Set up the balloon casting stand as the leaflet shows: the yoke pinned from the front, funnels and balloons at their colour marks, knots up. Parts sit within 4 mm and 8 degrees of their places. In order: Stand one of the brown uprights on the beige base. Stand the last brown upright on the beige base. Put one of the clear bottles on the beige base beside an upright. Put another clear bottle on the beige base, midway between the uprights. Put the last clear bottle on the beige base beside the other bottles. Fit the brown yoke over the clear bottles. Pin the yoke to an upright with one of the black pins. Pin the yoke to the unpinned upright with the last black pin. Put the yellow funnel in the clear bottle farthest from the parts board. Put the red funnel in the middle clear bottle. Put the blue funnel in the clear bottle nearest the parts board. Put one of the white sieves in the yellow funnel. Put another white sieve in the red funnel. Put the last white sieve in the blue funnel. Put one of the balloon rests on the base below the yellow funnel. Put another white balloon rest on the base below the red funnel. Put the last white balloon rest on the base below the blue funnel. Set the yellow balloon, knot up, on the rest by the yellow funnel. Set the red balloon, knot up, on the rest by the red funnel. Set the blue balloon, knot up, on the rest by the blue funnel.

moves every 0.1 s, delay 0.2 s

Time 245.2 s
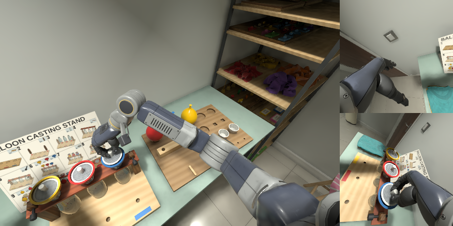C544 R445622324500600500402500479007t515535624i524557625m506557625r490543556l478541551e538602311 L326575240501600500587500451096t515512623i521394624m504394625r487393622l472396602e386556279

R501505499
R501505499
R501503499500500500500
R501501499
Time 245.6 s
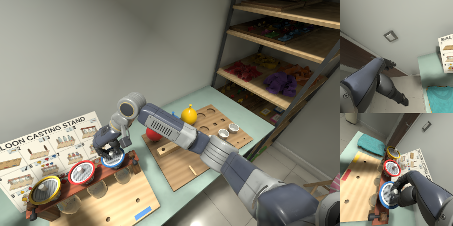C544 R445625324500600500402500479007t515535624i524557625m506557625r490543556l478541551e538603310 L326575240501600500587500451096t515512623i521394624m504394625r487393622l472396602e386556279

hold
hold
Rt500506498i499496499m500497499
Rt501500500i500499500m500499500
Rt500499500i500502500m500502500
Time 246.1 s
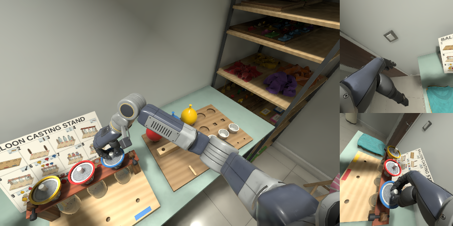C544 R445625324500600500402500479008t515534624i524557625m506557625r490543556l478541551e538603310 L326575240501600500587500451096t515512623i521394624m504394625r487393622l472396602e386556279

Rt500498500i500503500m500503500
Rt500497500i500504500m500504500
Rt500492500i500508500m500510500r500499502l500499502
Rt500485500i500515500m500517500r500497503l500499504
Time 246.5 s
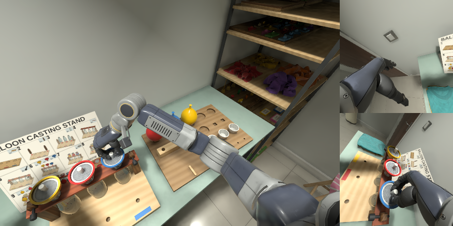C544 R445625324500600500402500479014t515531624i524561626m506560625r490543556l478541551e538603310 L326575240501600500587500451096t515512623i521394624m504394625r487393622l472396602e386556279

Rt500479500i500520500m500520500r500498506l500499503
Rt500476500i500524500m500523500r500499503l501499505
Rt500484500m500517500r500500502
Rr500500502l501499504
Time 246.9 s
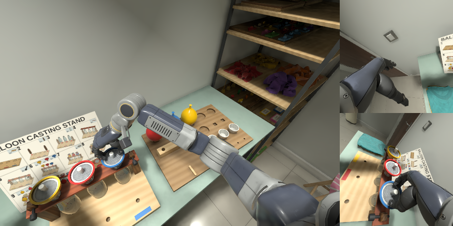C544 R445626324500600500402500479059t515509625i524583626m506583626r490540561l478540556e538603310 L326575240501600500587500451096t515512623i521394624m504394625r487393622l472396602e386556279

Rl500500502
Rr500500502
Rr500500502
Rr500500502
Rr500500502
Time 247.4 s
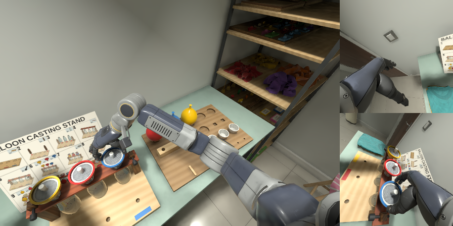C544 R445625324500600500402500479076t515501625i524592626m506592625r490540564l478539559e538603310 L326575240501600500587500451096t515512623i521394624m504394625r487393622l472396602e386556279

R502494499
R502485499
R505477501
R511473503500502500500
R522472508500504500500
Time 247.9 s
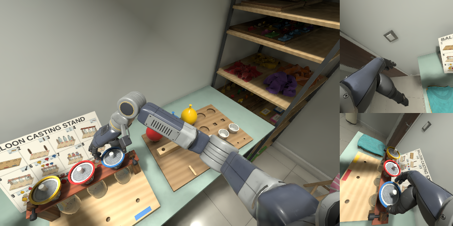C544 R445621324500600500402500479076t515501625i524592626m506592625r490540566l478539559e538601311 L326575240501600500587500451096t515512623i521394624m504394625r487393622l472396602e386556279

R534474512500505500500
R543481517500506500500
R548490519500506500500e531502501
R549500520499507500500e533506497
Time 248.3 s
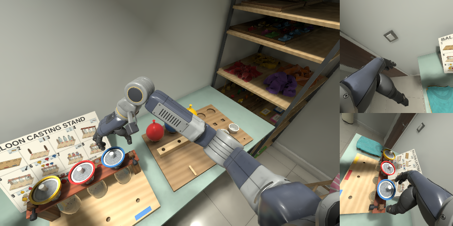C544 R456610328500600500401500486076t515501625i524592626m506593625r490540566l478539559e546599313 L326575240501600500587500451096t515512623i521394624m504394625r487393622l472396602e386556279

R548508520499507499500
R546514520500507499500
R545518519500508500500
R544522519500509500500
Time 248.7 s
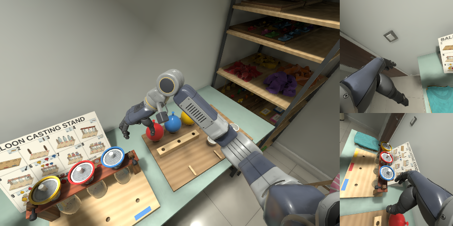C544 R477611338500600500400500496076t515501625i524592626m506593625r490540566l478539559e559604309 L326575240501600500587500451096t515512623i521394624m504394625r487393622l472396602e385556279

R543524519500508499500
R542526519500508499500
R541528519501509500500
R540528518501509500500e517511480
